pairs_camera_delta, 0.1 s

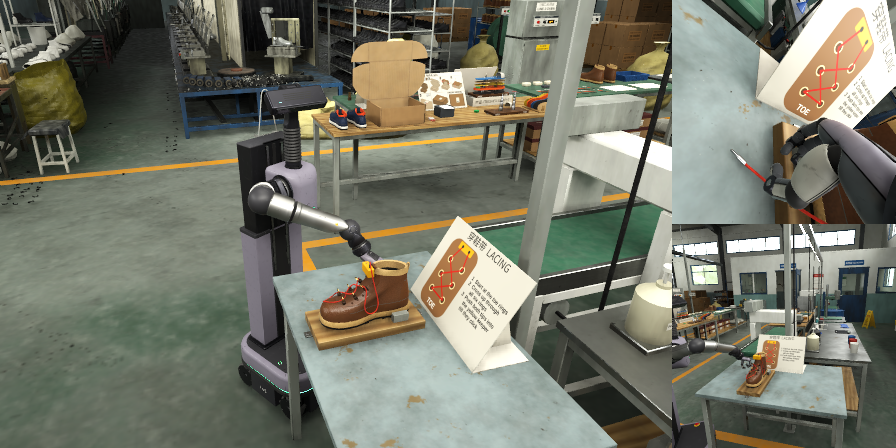R 136 191 1662, -2 91 41, 93 16 -32, 7, tips 14 25 91, 15 53 92, 5 36 62, -8 34 56. Base. Camera 968, -1 -90 -44

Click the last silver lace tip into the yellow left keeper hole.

position x=+4 y=+36 z=+23 rotation rx=+2.1 ry=-0.2 rz=-1.8 grip=+1 thumb thumb_x=+0 thumb_y=+0 thumb_z=+0 index index_x=+0 index_y=+0 index_z=+0 middle middle_x=+0 middle_y=+0 middle_z=+0 ring ring_x=+0 ring_y=+0 ring_z=+0 | base forward=+0 left=+0 turn_left=+0.0
